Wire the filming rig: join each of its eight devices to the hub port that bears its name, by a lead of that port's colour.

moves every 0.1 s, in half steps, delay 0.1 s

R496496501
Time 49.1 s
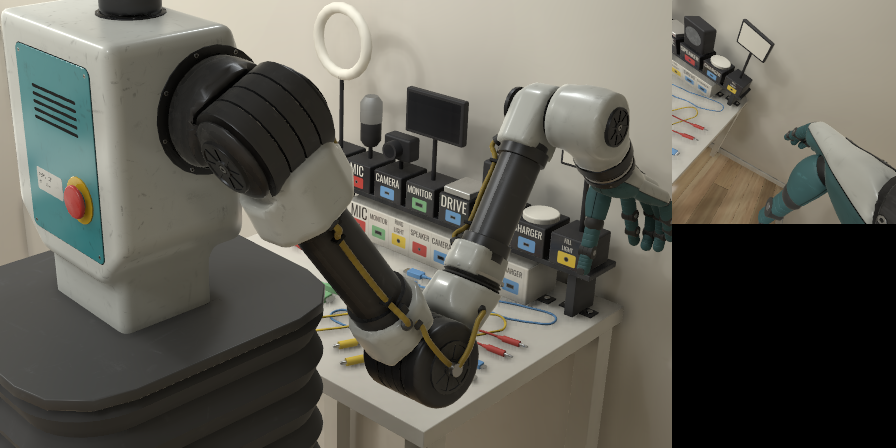C524 R587638546500600500573500568096t515488623i521606624m504606625r487607622l472604602e524647499

Rm500498500
Ri498500500m500481499r500489501l500498501
Ri496500500m500456485r500458494l502476507
Ri495500500m502444462r502436467l506446496
Rm502457456r503448447l507438468
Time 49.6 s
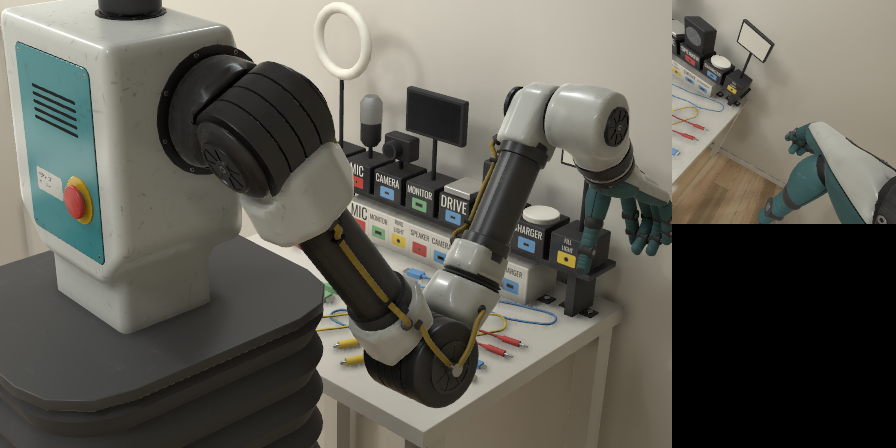C524 R586638546500600500573500568087t515488623i518605624m504574618r487579621l473591608e524647499

Ri498500500m502481468r502476454l504461454
Rm501495486r501496475l502487462
Rm500499494r500500493l500501483
Rm500500495
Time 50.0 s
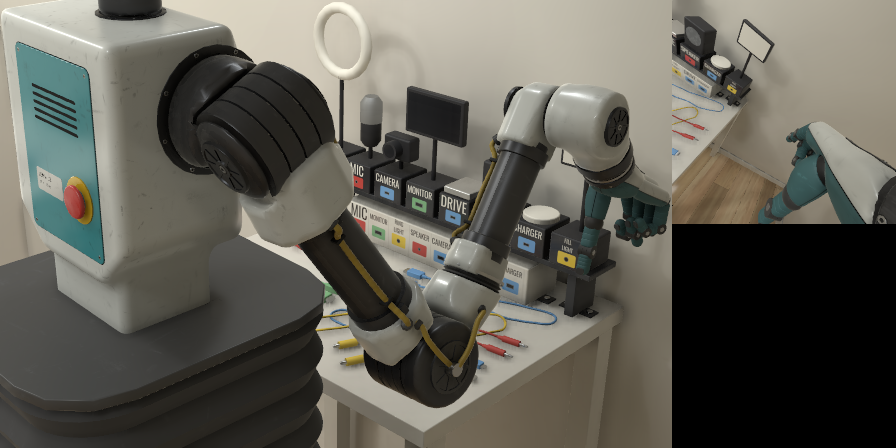C524 R586638546500600500573500568072t515488623i516605624m506543579r490540569l478539563e524647499

Rr500500498l501500498 B501503504
B502512514
B503525528
B504537542
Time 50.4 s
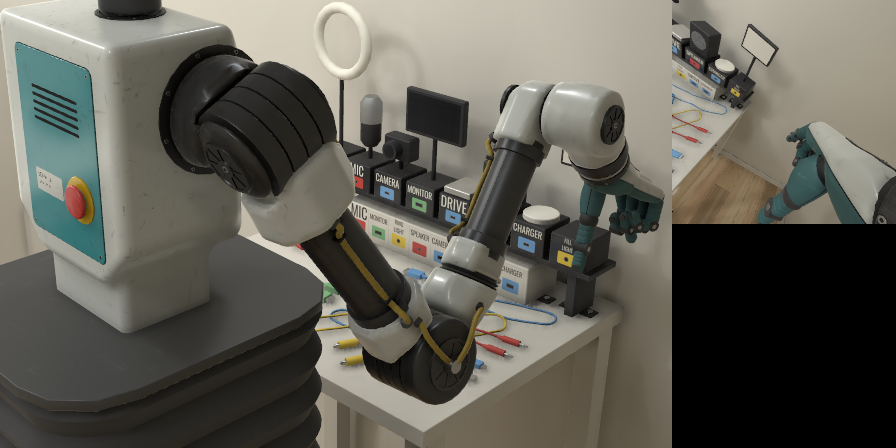C524 R584639551499600500571500570072t515488623i516605624m506544574r490540566l479539560e523647502

B505547553
B505556563
B505561569
B506565575
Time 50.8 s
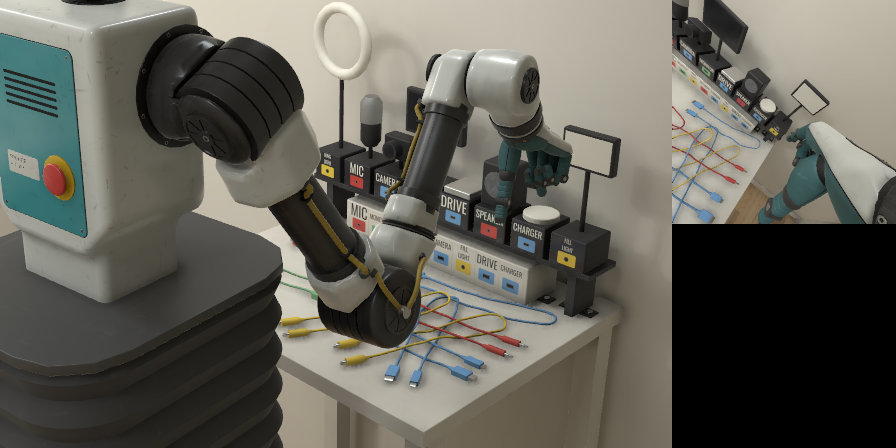C524 R561638591500600500559500581072t515488623i516605624m506544574r490540566l479539560e510647529

B506565575
B505563572
B504558566
B504552561
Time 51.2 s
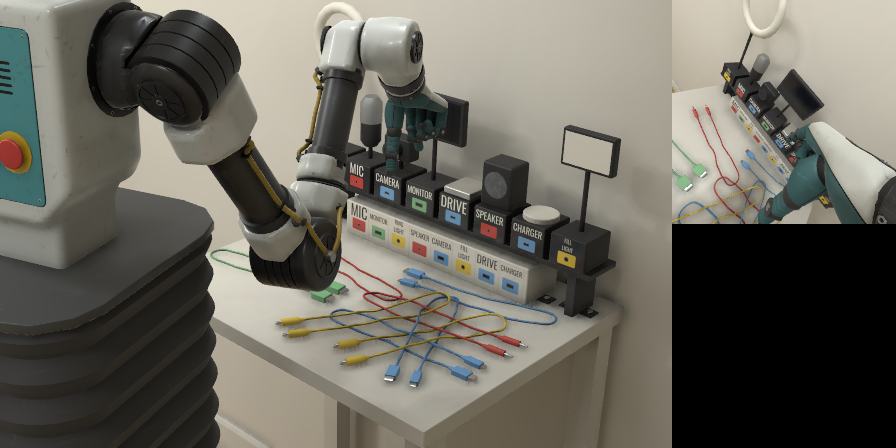C524 R523638634500600500540500592072t515488623i516605624m506544574r490540566l479539560e488647562

B504543550
B504532538
B503520524
B501508510
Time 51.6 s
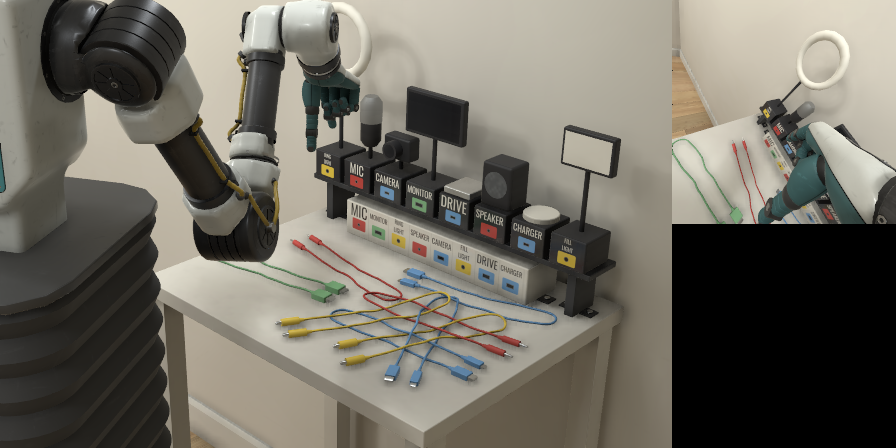C524 R494638655500600500527500596072t515488623i516605624m506544574r490540566l479539560e468647581

hold
hold
R500498498
hold
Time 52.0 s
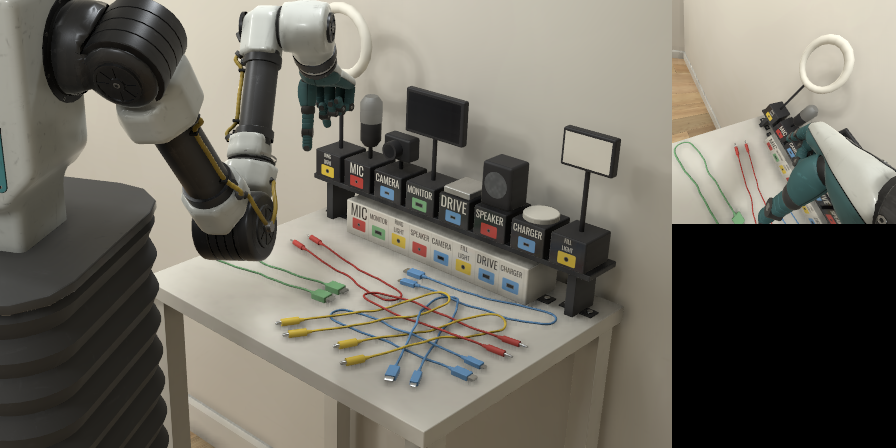C524 R494638655500600500526500597072t515488623i516605624m506544574r490540566l479539560e466647583

hold
hold
hold
hold
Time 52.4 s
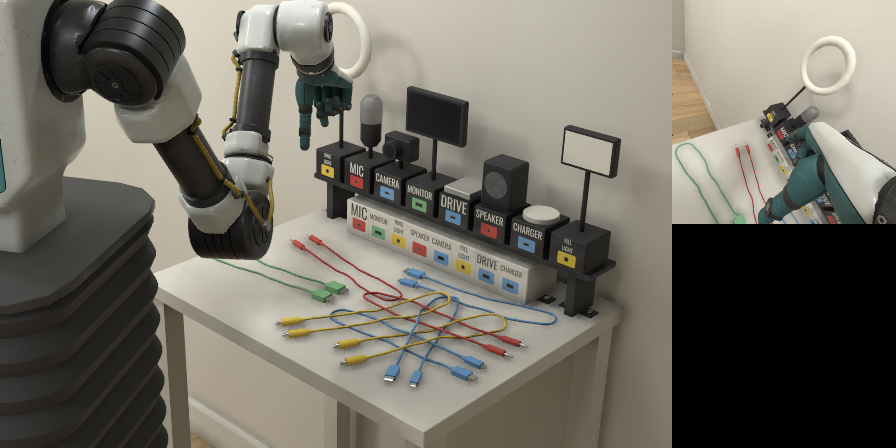C524 R493638656500600500526500597072t515488623i516605624m506544574r490540566l479539560e465647583

R511512494501504504500t500505501i499495501
R522528489502508508500t500512501i499489501
R536544485504512511500t500512501i500488501
R547554480507514513500t500512499i500487495
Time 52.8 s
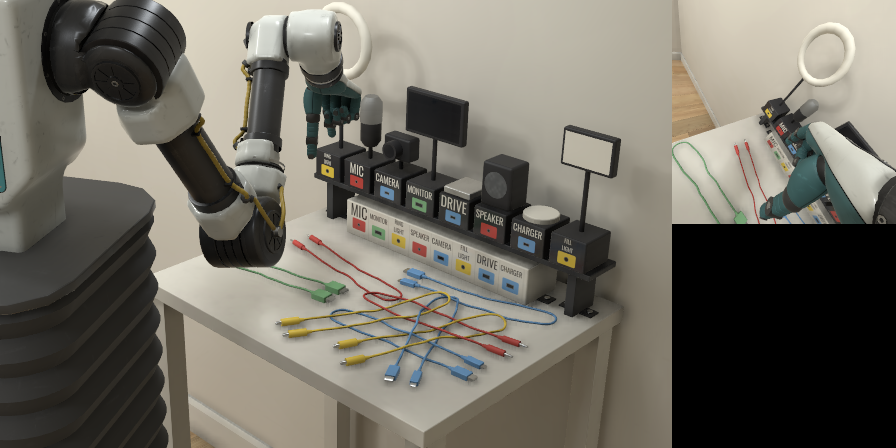C524 R497643655496600501529500596060t515496624i515597625m506544574r490540566l479539560e469648579

R554566477507516515500t500511493i500487488
R560572475508518517500t500513486i501487483
R562574475508518519500t500511484i501489487
R562574475510518518500t501510488i502490494
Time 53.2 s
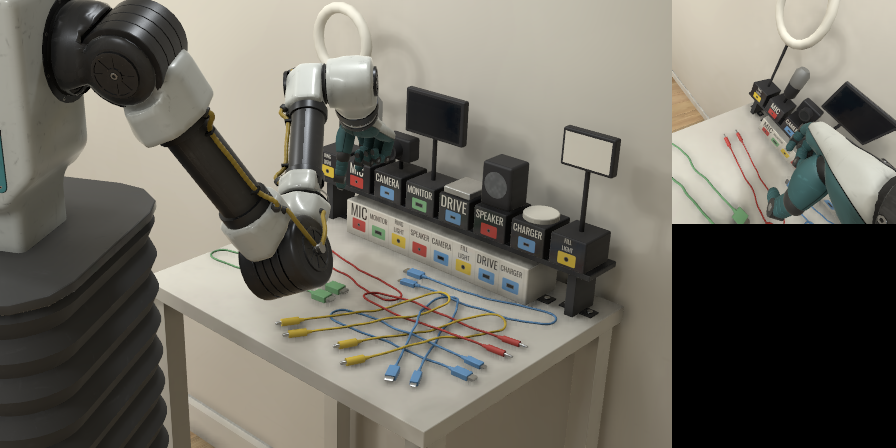C524 R509658650485599507541500591035t516512615i516579611m506544574r490540566l479539560e485647559

R560574475510518516500t501512494i501490499
R559574478509518514500i500495500
R557574478509516513500t501509500i500495500
R553570479508514511500t500498500i501497499l500500499
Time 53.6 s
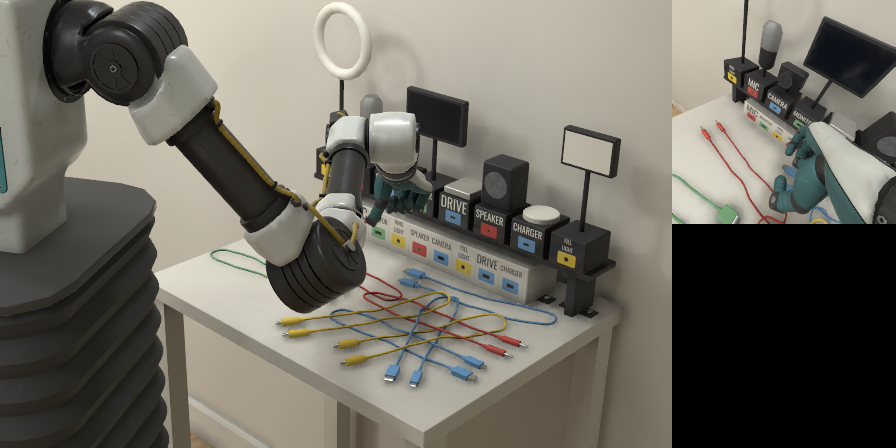C524 R522674646474595515552501585017t517524607i517569608m506544574r490540566l479539560e495642543

R549566482508514509500t500505497i502489495m500500498r500501498l500500498
R545564482508512509500t500500499i500498500m501500500r500501500l500501500
R536552486506510507500t501502500m500500501l500500501
R527538490503508504500t501500500i500500501m500500501r500500501l500500501
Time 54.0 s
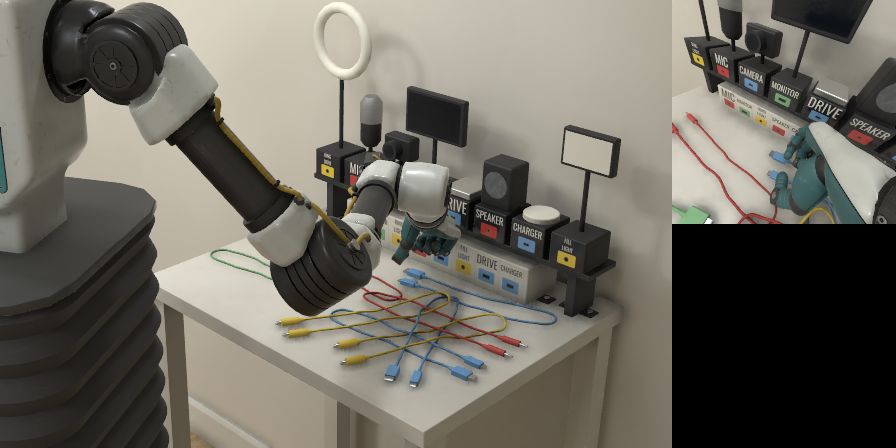C524 R532689642468592523560500580011t517527605i518563606m507543573r490540565l479539559e496640539

R513520495t501510497i502490496m500500498r500500498l500500498
R502504498502500500500t500501500i500501500m499500500r500499500l501500500
Rt500499501m500500501
Rr500500501l500500501
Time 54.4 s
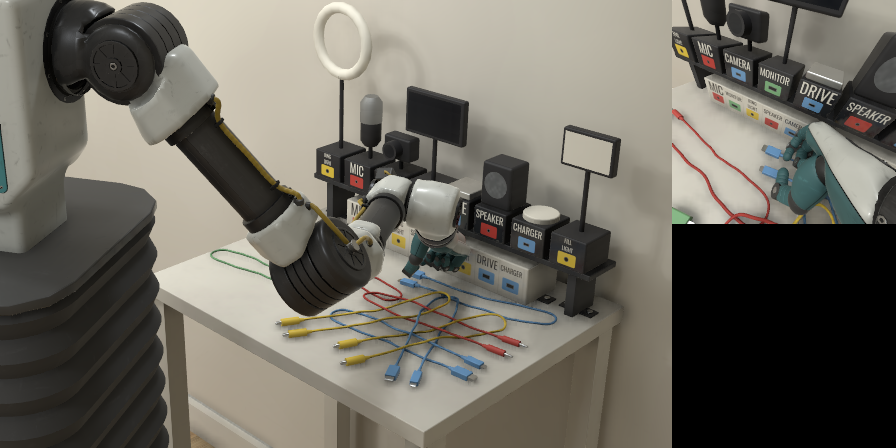C524 R535693641468591525561500579006t518531605i518561606m506543573r490540565l479539559e496641539

hold
R498498500
R496500501500504500500
R495504503500510500500
R489510504500514500500
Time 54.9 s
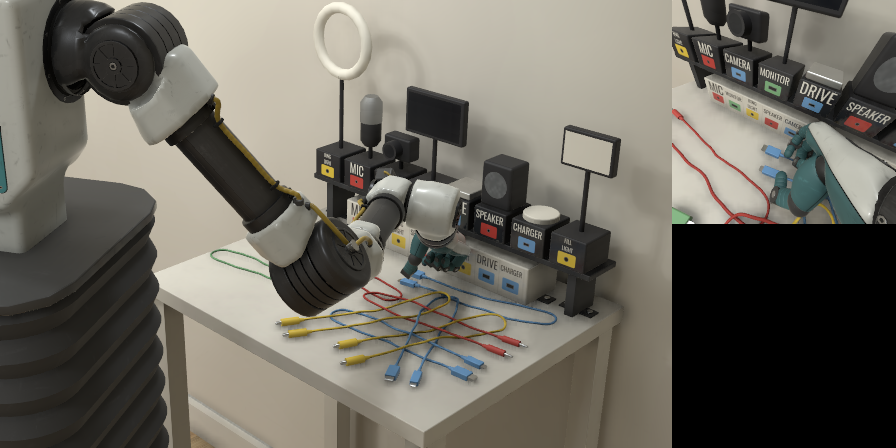C524 R535693641468591526562500578012t518528606i518566607m506543575r490540566l478539559e496641539

R487514505498518500500
R487516505498522500500
R489516506500520498500
R491518504500514498500
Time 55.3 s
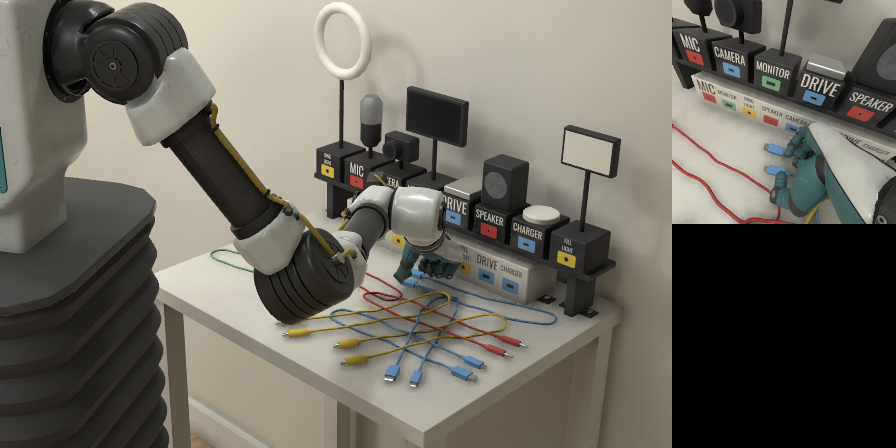C524 R533696642471591529572501570012t518528606i518566607m506543575r490540566l478539559e490645540

R494518501500508500500
R496520501
R498518500
R498514500
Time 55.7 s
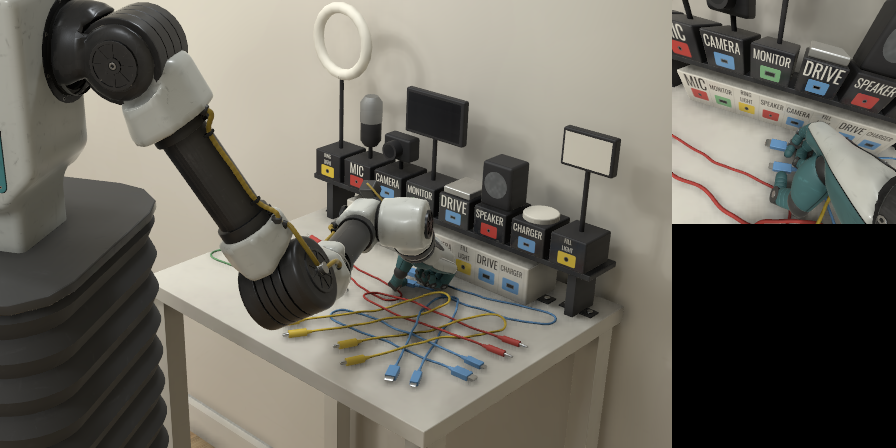C524 R532701643474591531576500564012t518528606i518566607m506543575r490540566l478539559e486648542

hold
Ri499501501
Ri499501502
Rt499500501i499502502
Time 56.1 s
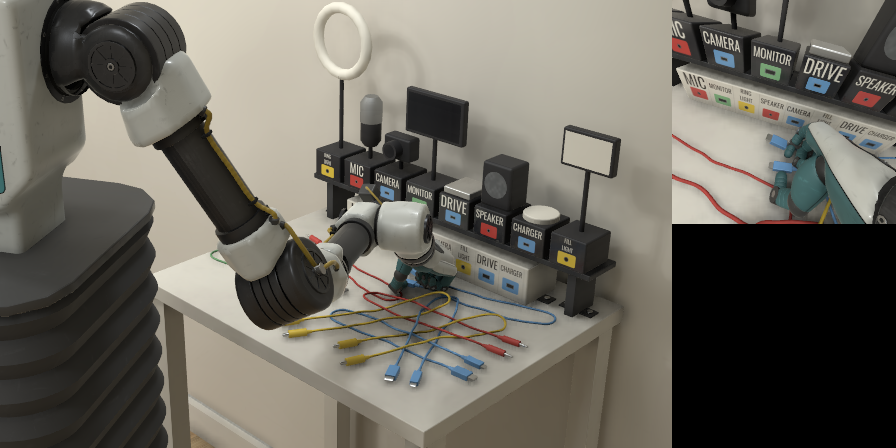C524 R532701643475591532576499565011t518528606i518565607m506543575r490540566l478539559e485648543

R498506498t498494502i498507502
R498502500498500500500t498493502i498508501
R498498502t498492502i498508501
Rt498494500i499506500
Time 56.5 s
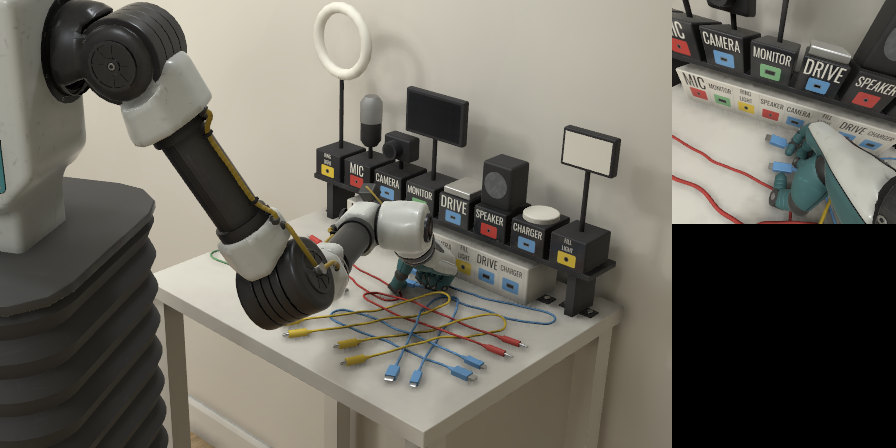C524 R533701643475592532576499564017t517525607i517571608m506543575r490540566l478539559e486648542

R496492499500500500500i499503500
R496478499t499499499i500500499
R500466498500496500500t501508498i501491497m500500498r500500499l500500499
R505468493500486500500t502518495i503482493m500500497r500500497l501500497
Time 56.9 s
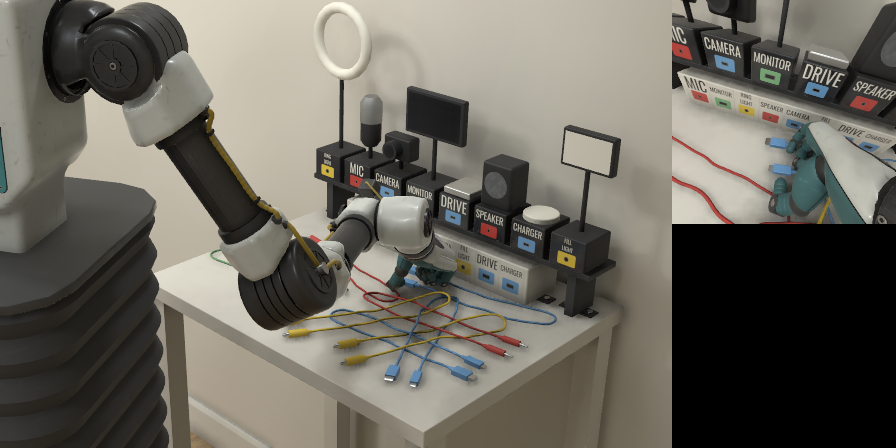C524 R532698643475591531576499565023t516521606i516574608m506543575r490540566l478539559e486648542

R508476490500480500500t501504499i501496499m500500499r500500499l501500500
R511484492498478500500t500495502i499505503m500500501r500500501
R509488492498480502500i498509504l500500502
R507490494500484502500
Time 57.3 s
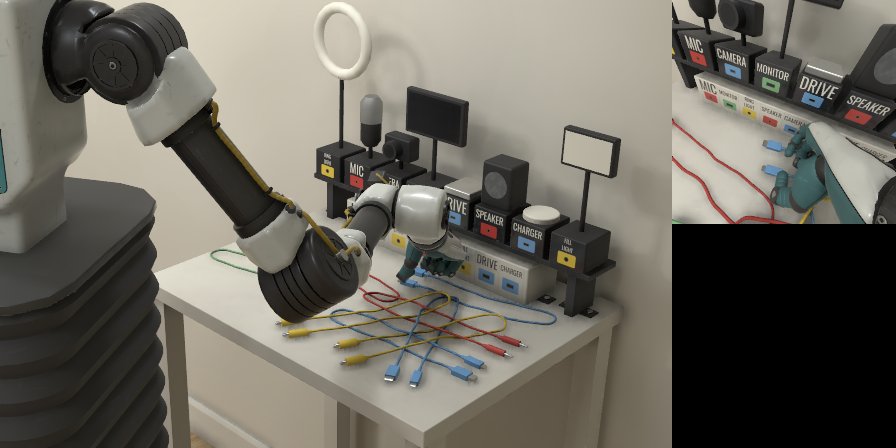C524 R534695641470592527567500575014t517527606i517568607m506543573r490540565l479539559e492643539

R503494495500488500500
hold
hold
hold
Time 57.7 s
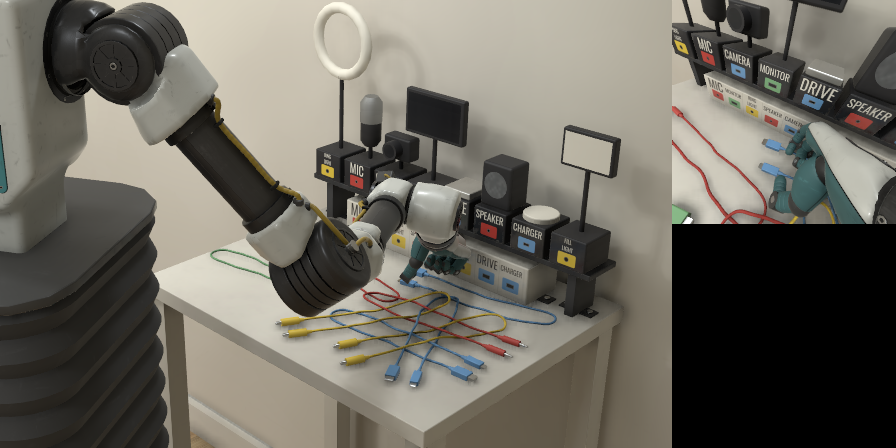C524 R535694640468592525561500579019t517523607i517571608m506543574r490540566l479539560e496641539

hold
R498496500
R496494501
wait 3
R494500501498494498500t500503499i500498499
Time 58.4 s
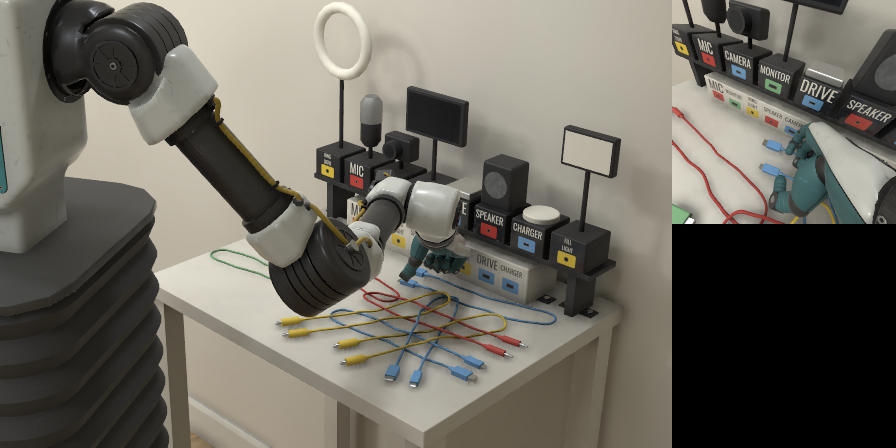C524 R535694640468592525561500579019t517523607i517571608m506543574r490540566l479539560e496641539

R491504504497488495500t501511496i502490496m500500498r500500498l500500498
R487508507496484493500t500504499i500496499m499500500r500501500l501500500
R486510509494480491500t501512496i502489496m500500498r500500498l500500498
R484510510494480491500t500498501i500499501m500500501r500500501l500500501
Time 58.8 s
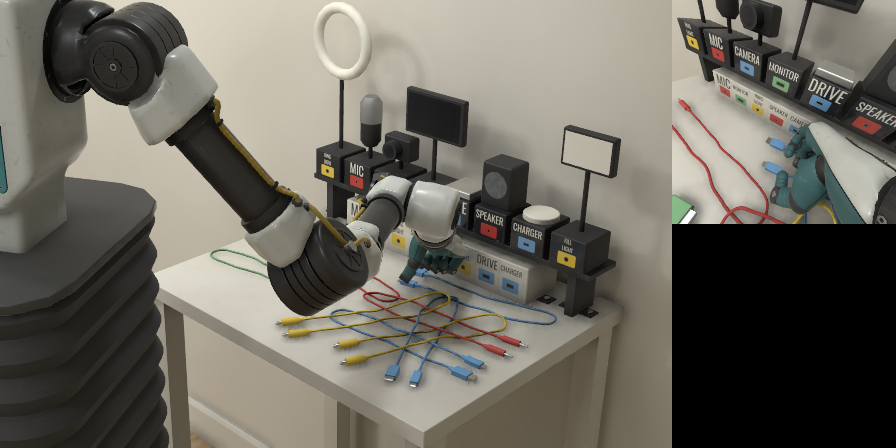C524 R534695641469593521555500583009t517530604i518564605m506543573r490540565l479539558e495641541

R485512507496482493500t501508498i502491497m500500499r500500499l500500499
R490516502497488495500t500494503i499505504m500500502r500500502l500500501
R494518501500494498500i499505503r500500501
R496520501i498507503l500500501
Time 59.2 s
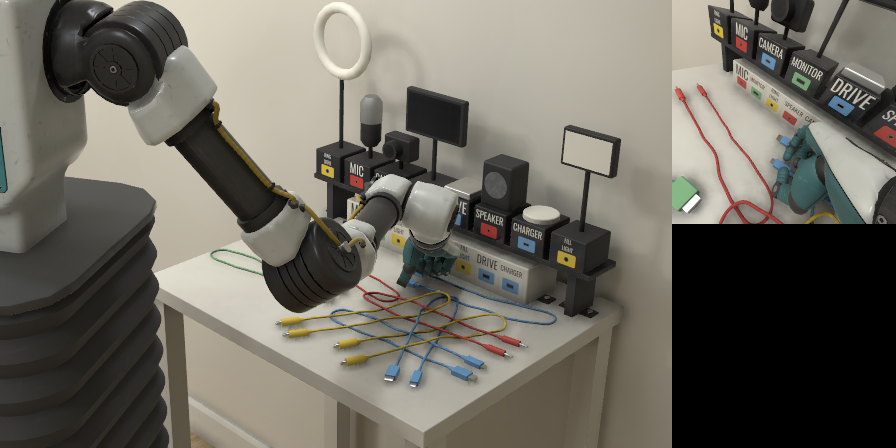C524 R531699642472595514544500590002t518534604i519559605m506543573r490540565l479539558e493643545

R498518500
hold
R498506498
hold
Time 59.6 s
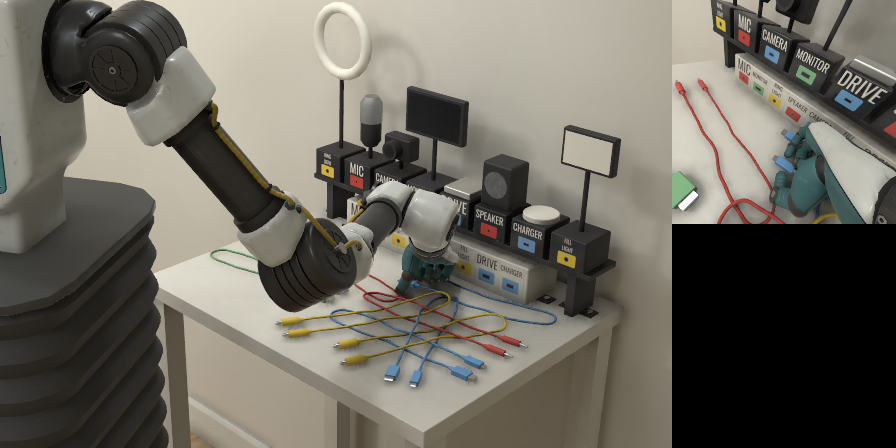C524 R531701642472595514543500590011t518528606i517565607m506543574r490540566l478539559e492644547

Ri500501501
Rt499504501i500496501
hold
Ri500495500
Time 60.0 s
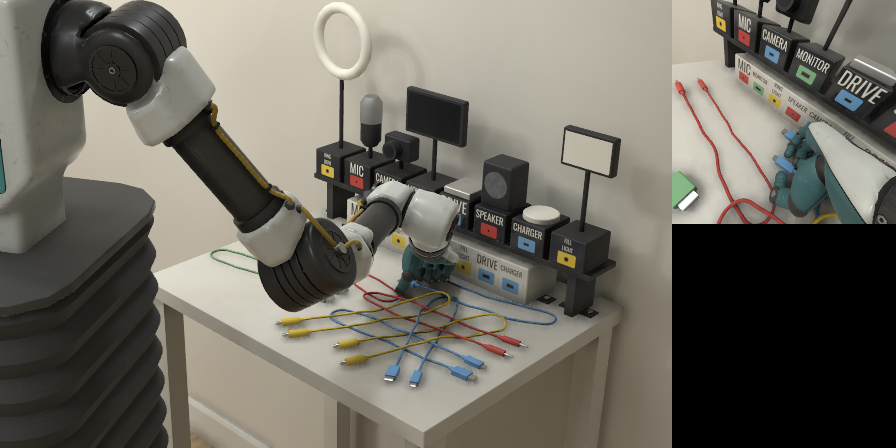C524 R531701642472595514543500590011t518528606i518565608m506543574r490540566l478539559e492644547

Rt500504500i501495500
Ri501495500
Ri500495500
Rt499497500i500495500
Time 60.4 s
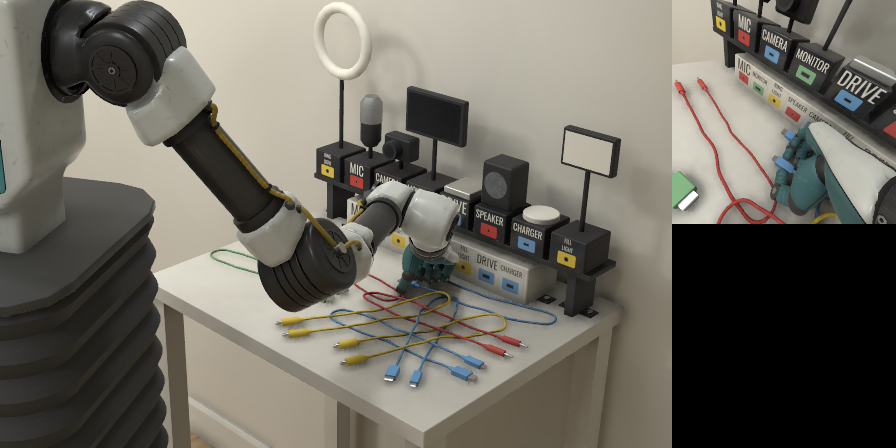C524 R531701642472595514544500590005t518532606i518559608m506543574r490540566l478539559e492644547

R496506499498500500500t499503499i500496498
Rt501514493i503487492m500500497r500500498l501500498
Rt502524487i504481486r500500497
Rt503525485i505479484m500500497l501500497
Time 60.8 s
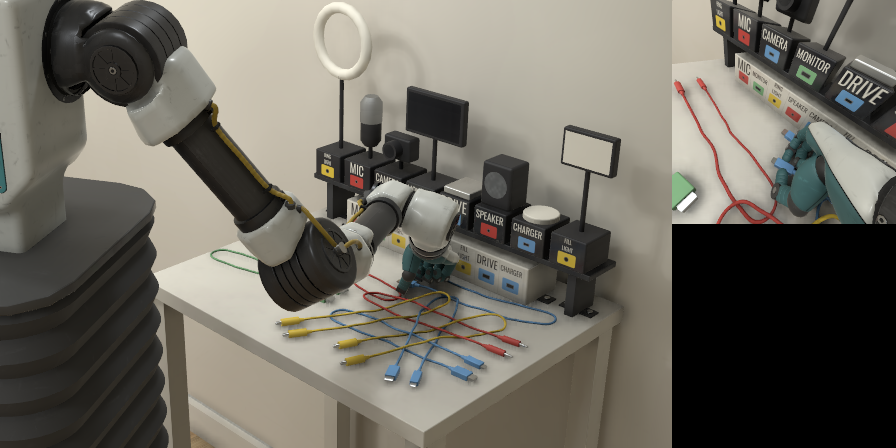C524 R531702643472595513543500590002t518532605i519556607m506543574r490540566l479539559e492644547

R498494498t503525485i505478484m500500497r500500497
R498482498500502500500t503525484m500500497r500500497l500500498
R498470500500508500500t503523485i505478484m500500497r500500497l500500498
R498462498500516502500t502519488i504482487m500500497r500500497l500500498
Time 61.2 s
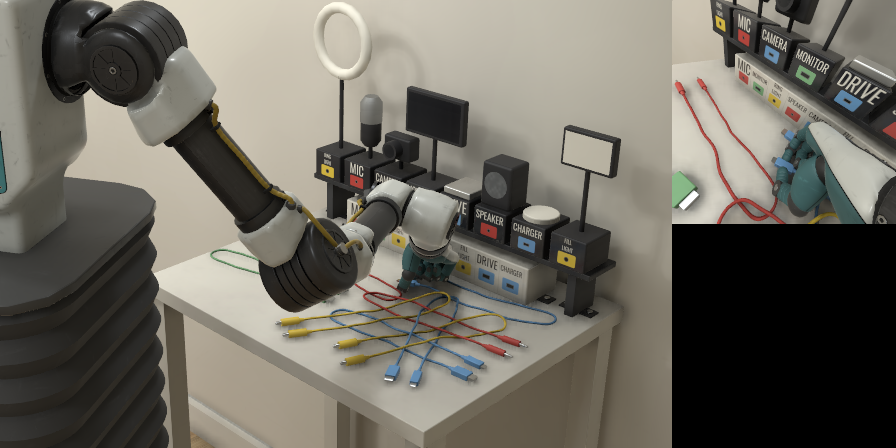C524 R531700642472595513544500590001t518534606i519557608m506543569r490540562l479539556e492644546

R499458494502522502500t501515491i503485490m500500497r500500497l500501498
R502460489502526502500t501511494i503488493m500500497l500501498
R507468484503530504500m500500497r500501497l500501498
R510472480503532504500m500500497l500501498
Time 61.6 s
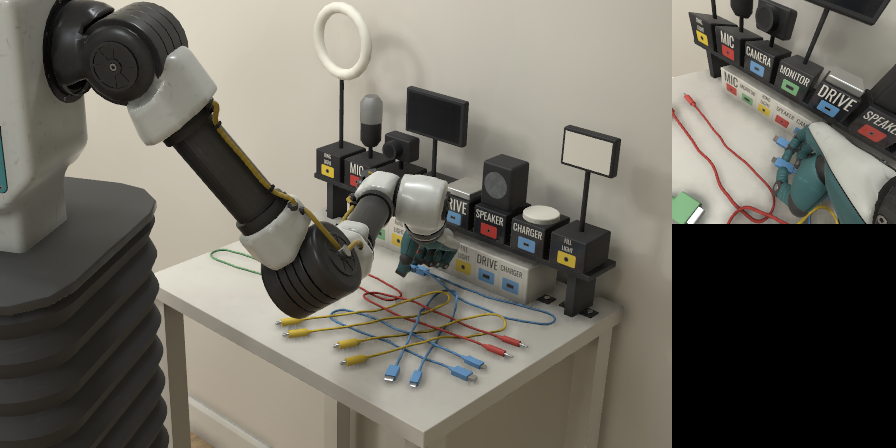C524 R532693641474595518557500582001t518534606i518557608m506543566r491540559l479540553e493643541

R512474477502532502500
R510472478502532502500m500501499r499501499l500501499
R510472478503534504500
R510474478503534504500
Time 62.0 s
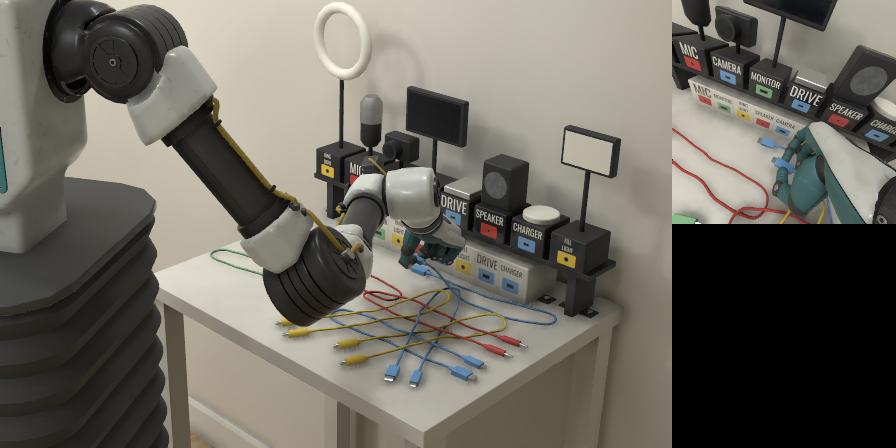C524 R535687637477594526574500567001t518534606i518557608m506544563r490541556l478541551e495641533

R512474477502534502500m500501500r500502500
R512474477502534502500
R510474478502534502500
R512478479502534502500
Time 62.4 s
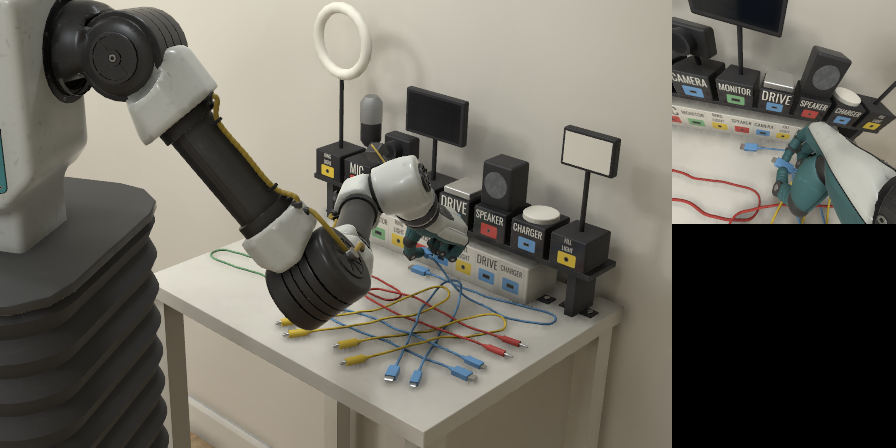C524 R538682632483593533589500546002t518534606i519557608m506545563r490543556l478542551e496639528

R514480481504532501500
R517484482504532501500
R517488484502534502500
R518492488502534500500
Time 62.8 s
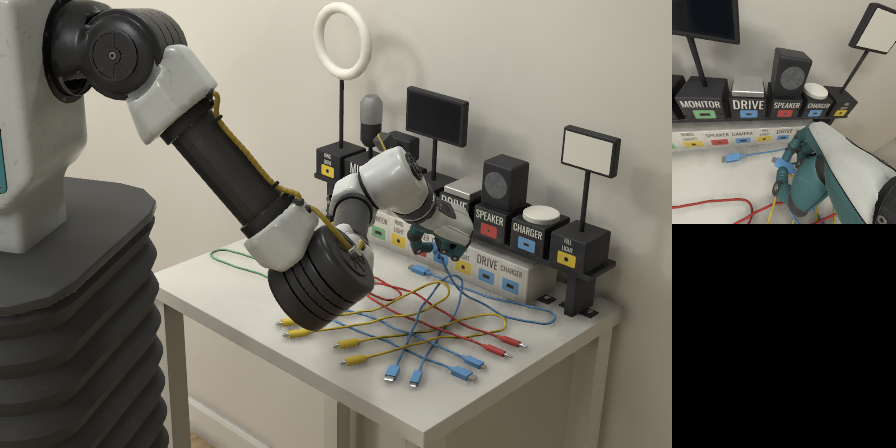C524 R541678628491591539597500523002t518534606i519557608m506545563r490543556l478542551e497637526

R520494488502534500500
R522496487504532499500
R522496489504532499500
R522496489502534500500
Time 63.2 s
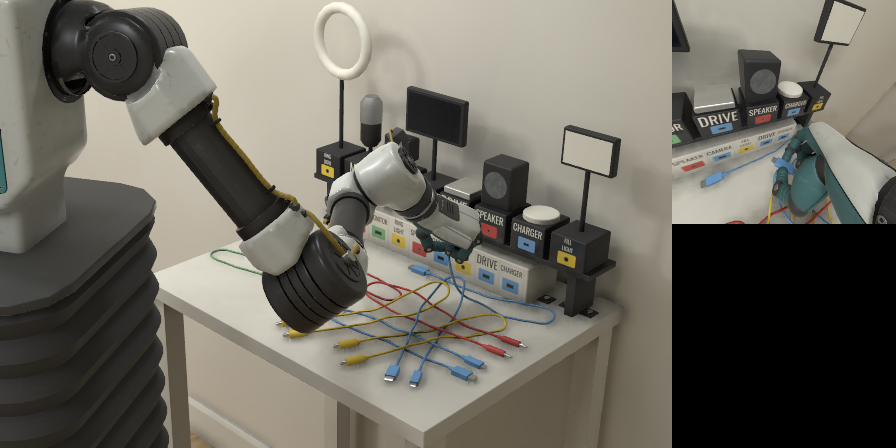C524 R546677625501590543600500498002t518534606i519557608m506545563r490543556l478542551e494640528

R522496487502534500500
R522496487504534499500
R522496489504534497500
R522496489502532498500
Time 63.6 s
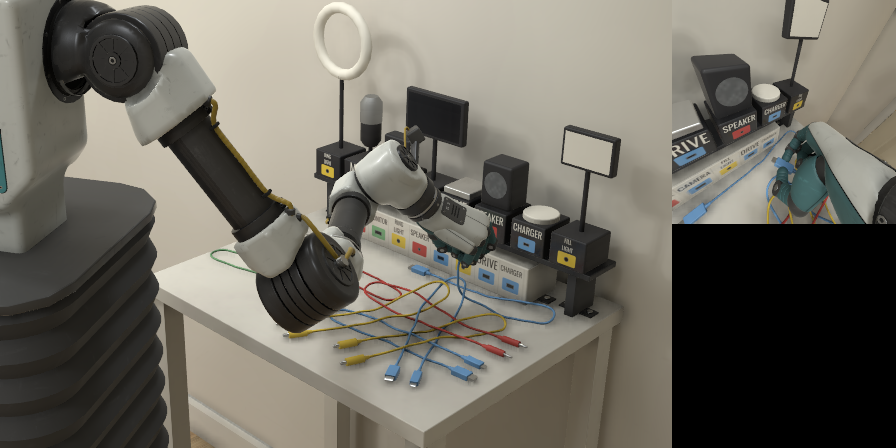C524 R552677622512589543596500473002t518534606i519557608m506545563r490543556l478542551e492643533

R522496489502532498500
R522496487504534499500
R522496487504534497500
R524496489502532498500
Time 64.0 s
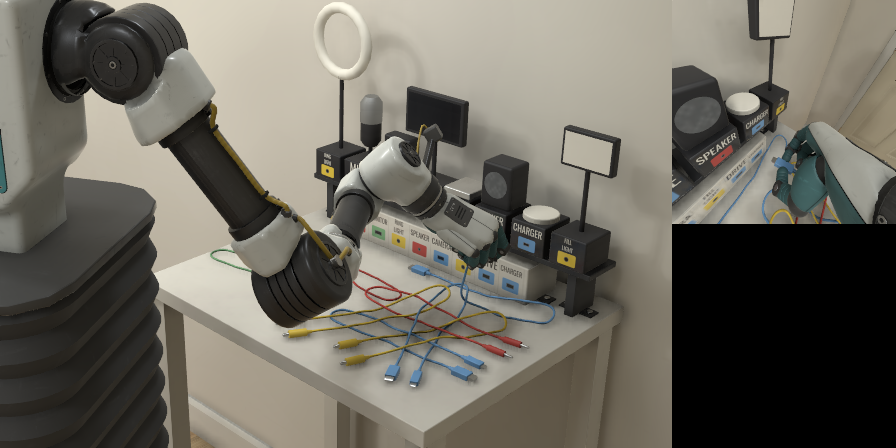C524 R558677620523588541587500451002t518534606i519557608m506545563r490543556l478542551e490645539

R525496495502530498500
R529496502502528498500
R532498516502518498500
R535500530500508498500
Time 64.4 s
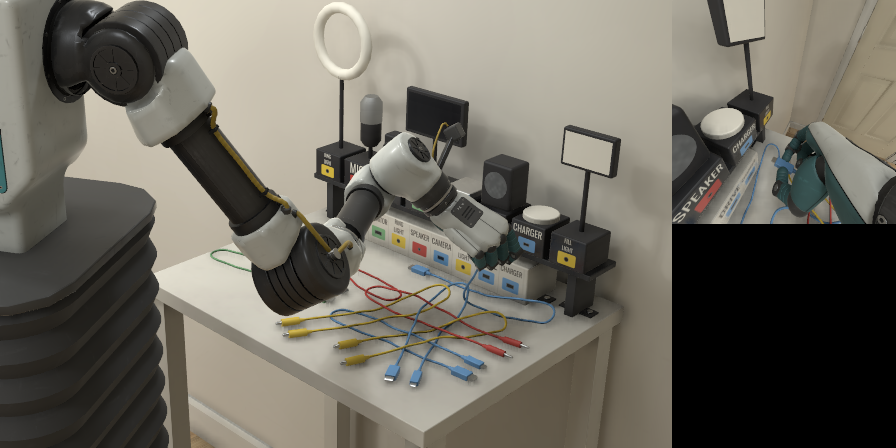C524 R564677618533587536574500432002t518534606i519557608m506545563r490543556l478542551e490645548

R531500532
R524498528
R511498514
R503496504
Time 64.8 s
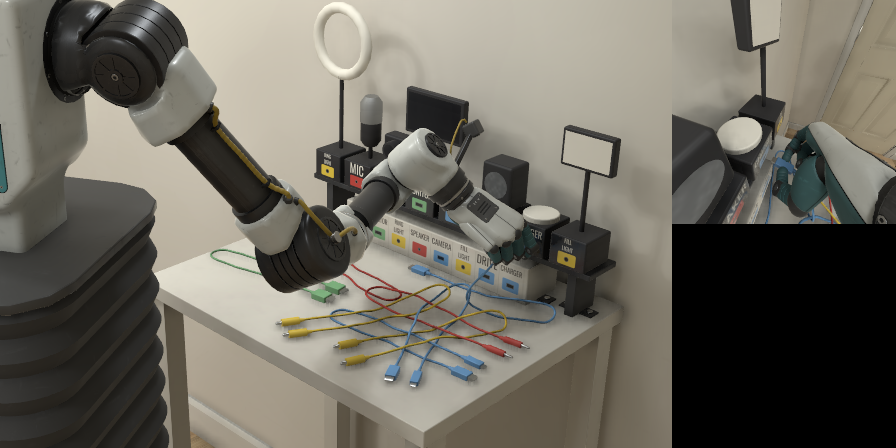C524 R571677625535587535571499430002t518534606i519557608m506545563r490543556l478542551e490644559

R498494498502500500500
hold
R498496498
hold
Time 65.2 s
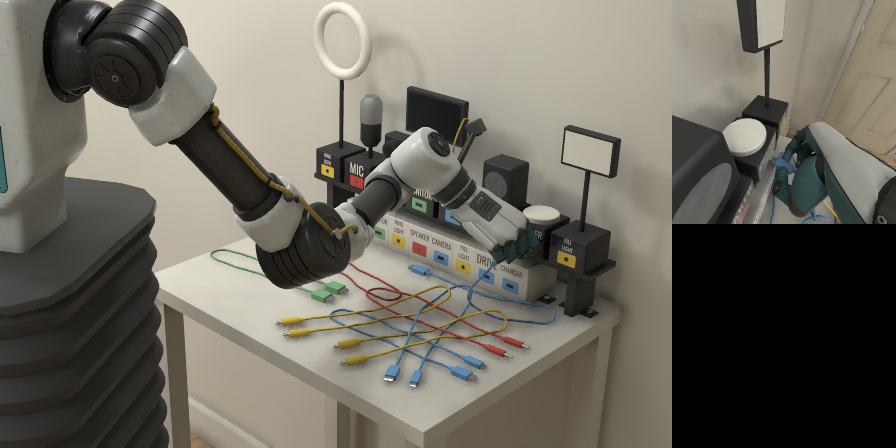C524 R572677625535587535571500430002t518534606i519557608m506545563r490543556l478542551e490643560

hold
hold
hold
R500496500496498499500
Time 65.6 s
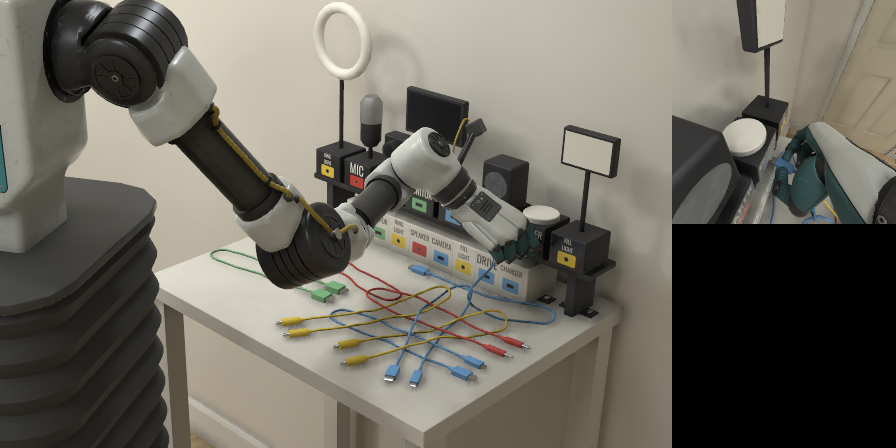C524 R572677625535587535571500430002t518534606i519557608m506545563r490543556l478542551e490643560

R502498500489496498500
R502498502487494497500
R502498502489494498500
R505496503493496497500
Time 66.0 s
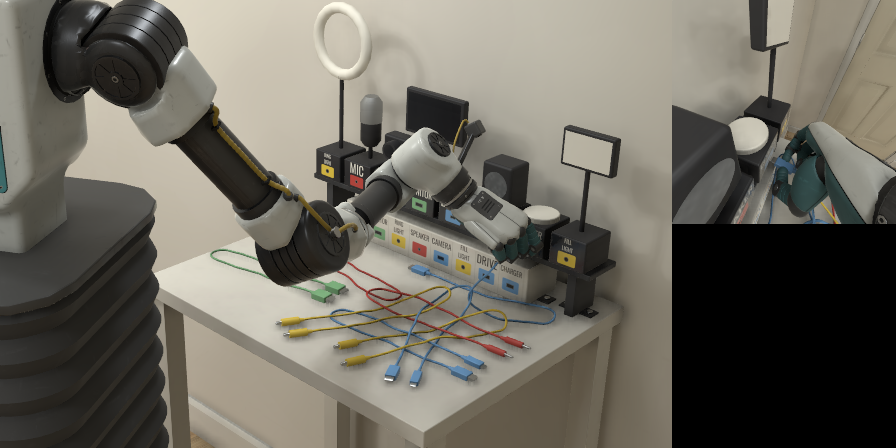C524 R572678625535588531573495432002t518534606i519557608m506545563r490543556l478542551e490643562

R505496503
R503494505
R504492507
Rt501514492i503486491
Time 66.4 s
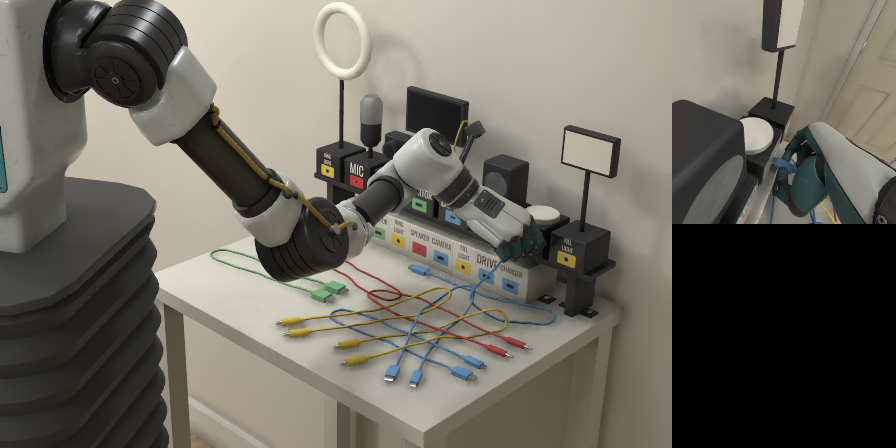C524 R574678626536589529574492433002t518534606i518557608m506545563r490543556l478542551e490643564

Rt502516490i503484489
Rt503519489i504482487
Rt503521487i504480485
Rt504523485i505478483
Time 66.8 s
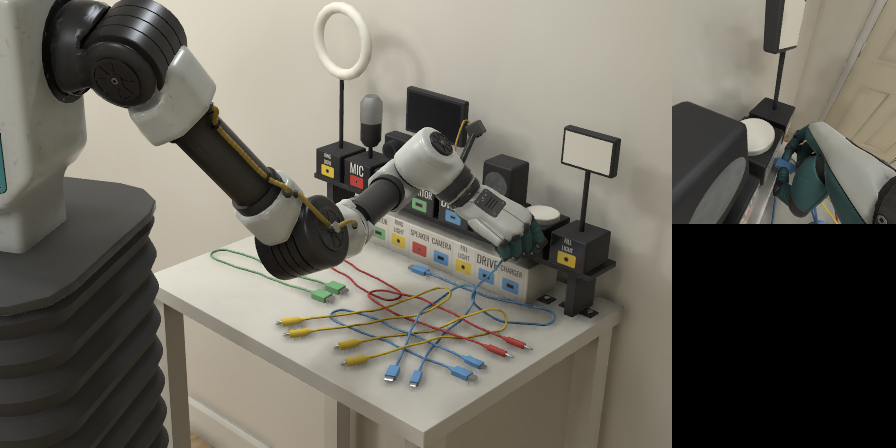C524 R574678626536589529574492433002t517534606i519557608m506545563r490543556l478542551e490643564

R499494504t504524483i505477481
hold
R501494504i506477482
R504490509502504498500
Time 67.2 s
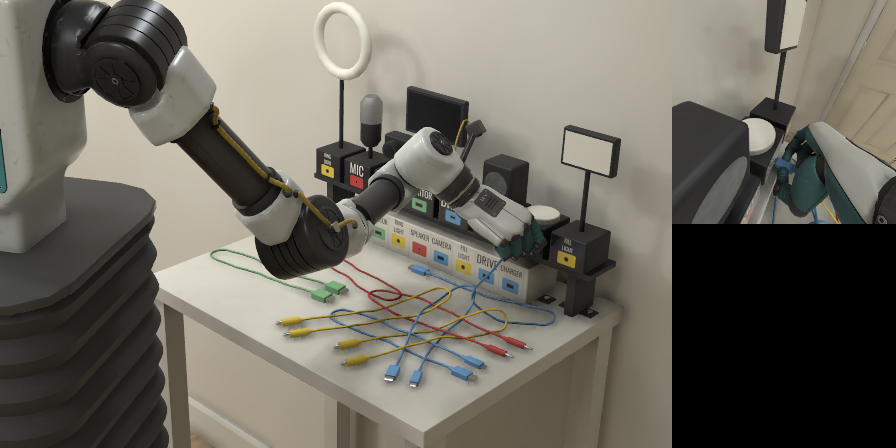C524 R574678626536589529574492433001t517535606i519557608m506545563r490543556l478542551e490643565

R505488513504508497500
hold
hold
hold
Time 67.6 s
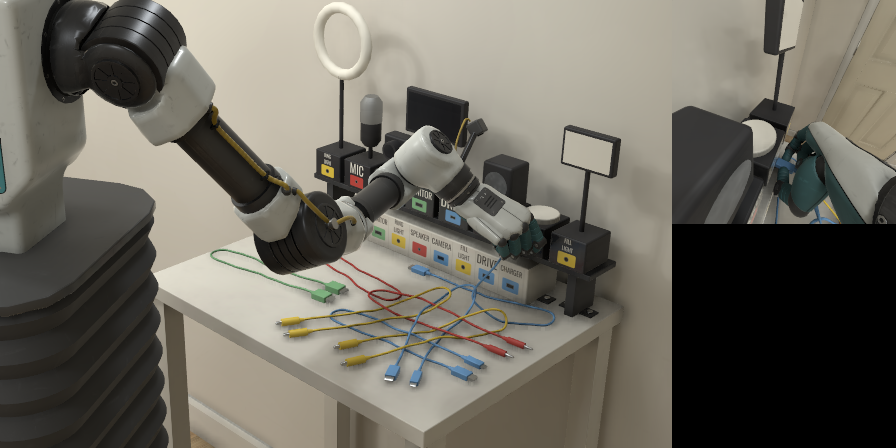C524 R574677627537588528571492430001t517535606i518557608m506545563r490543556l478542551e489642567

R503494504t503517490i504483489
R500496500500500500500t501504498i501495498
Rt500498500i500501500
R498496500t500496501i500504500
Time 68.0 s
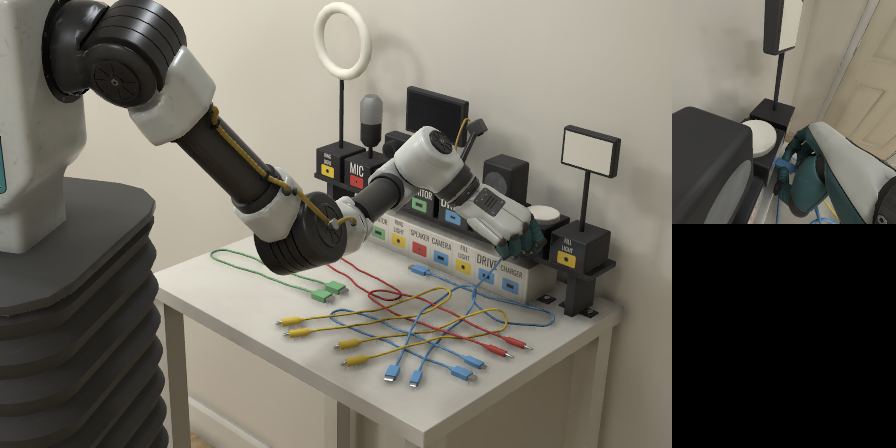C524 R574677627537588528571492430001t517535606i518557608m506545563r490543556l478542551e489642567

R493486493t500494501i499508499m500500501r500500501l500500501
R485478485t500493500i499508499m500499505r500498503l501498503
R470476472505500503500t500497499i499505499m500500506r500499503l501498505
R455482462507500507500t501500499i500501500m500500506r500498506l500499503
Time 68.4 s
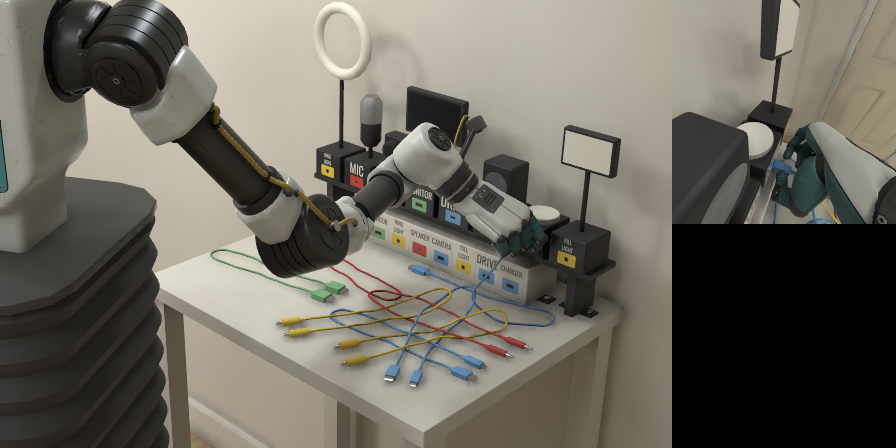C524 R573675626537588528571492430011t517529607i518564608m506545564r490543557l478541552e490643564

R440486478507500507500i500499500m500500506l500500502
R428492507506500507500m500499505r500500504l500500502
R427498544503498504500m500499504r500500502
R433502571502496502500r500500502l500500502
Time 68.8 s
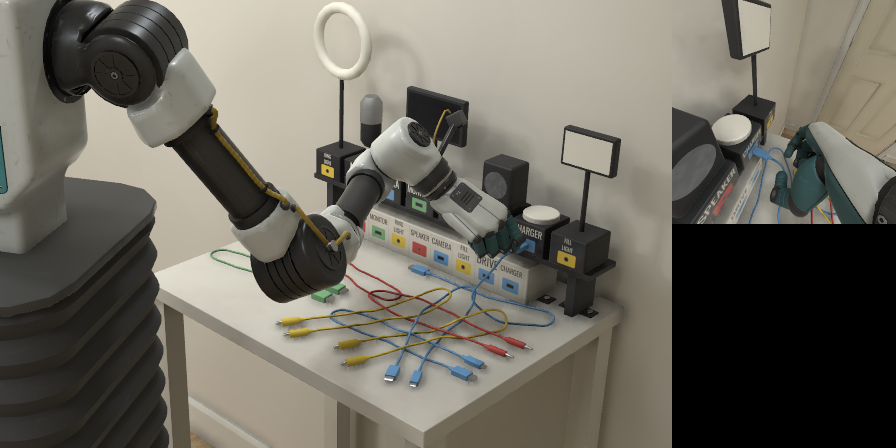C524 R562673622533588533572499430011t518529606i517565608m506544572r490541563l478540556e488646555

R437510582500496500500l500500502
R439518582500494500500r500500502
R445532572
R451544561500496500500l501500501
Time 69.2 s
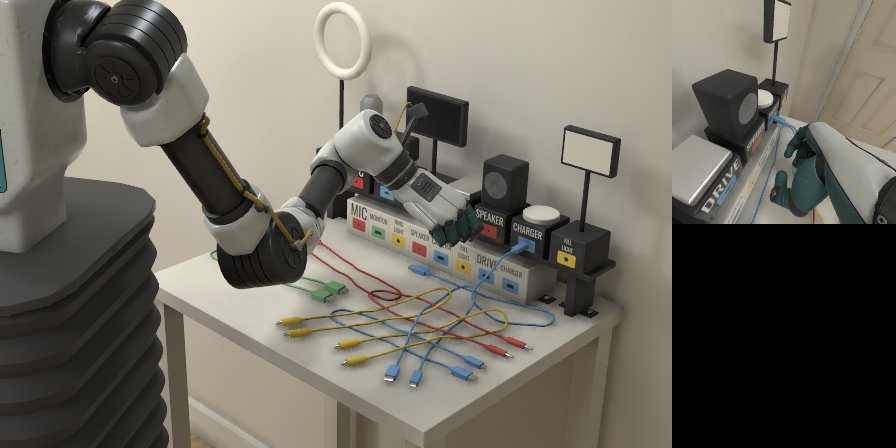C524 R548676638532588534574500433011t518529606i517565608m506543574r490541565l478540558e475649570

R457554550
R464556542l501499501
R472548532502498500500
R480536522
